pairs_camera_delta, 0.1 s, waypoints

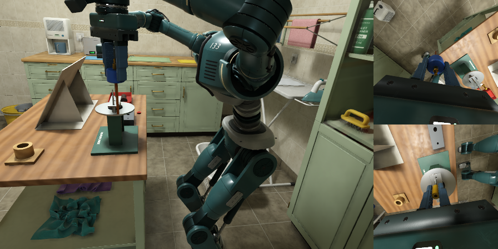R -286 -189 919, -5 91 40, 98 -3 19, 15. L -160 -115 521, -7 92 40, -73 -31 60, 39. Base. Camera 469, 6 -91 -40

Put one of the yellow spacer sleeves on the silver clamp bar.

R: position x=-1 y=+13 z=+6 rotation rx=+0.3 ry=+0.0 rz=+0.1 grip=-15 | L: position x=+0 y=+0 z=+0 rotation rx=+0.2 ry=+0.4 rz=+0.2 grip=-39 | base forward=+0 left=+0 turn_left=+0.0
